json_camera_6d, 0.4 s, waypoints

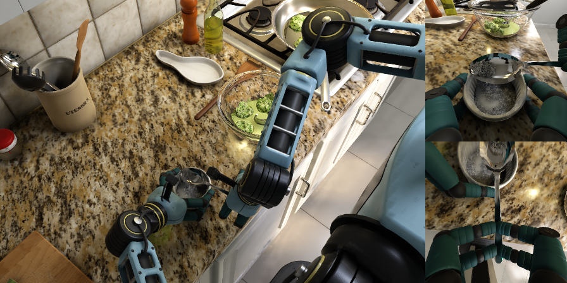R 54 131 855, -15 29 95, 44 -84 32, 0, tips 19 -6 108, 19 5 109, -19 7 107, -19 -5 108. L -50 111 893, 48 -27 83, 82 47 -32, 81, tips 19 47 130, 19 -50 132, -19 -48 131, -19 45 131. Camera 825, 0 -57 -82
{"right": {"position": [0.054, 0.131, 0.855], "rotation": [-0.887, -0.461, 0.002, 0.437, -0.839, 0.324], "gripper": 0.000, "thumb": [0.019, -0.006, 0.108], "index": [0.019, 0.005, 0.109], "middle": [-0.019, 0.007, 0.107], "ring": [-0.019, -0.005, 0.108]}, "left": {"position": [-0.050, 0.111, 0.893], "rotation": [0.305, -0.840, -0.450, 0.823, 0.470, -0.319], "gripper": 0.081, "thumb": [0.019, 0.047, 0.130], "index": [0.019, -0.050, 0.132], "middle": [-0.019, -0.048, 0.131], "ring": [-0.019, 0.045, 0.131]}}

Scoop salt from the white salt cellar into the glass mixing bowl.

{"right": {"position": [0.054, 0.132, 0.855], "rotation": [-0.887, -0.461, 0.001, 0.436, -0.839, 0.324], "gripper": 0.000, "thumb": [0.019, 0.003, 0.102], "index": [0.019, -0.005, 0.100], "middle": [-0.019, -0.002, 0.100], "ring": [-0.019, 0.004, 0.100]}, "left": {"position": [-0.050, 0.111, 0.893], "rotation": [0.302, -0.840, -0.452, 0.824, 0.468, -0.320], "gripper": 0.066, "thumb": [0.019, 0.028, 0.129], "index": [0.020, -0.017, 0.129], "middle": [-0.018, -0.016, 0.128], "ring": [-0.018, 0.019, 0.127]}}
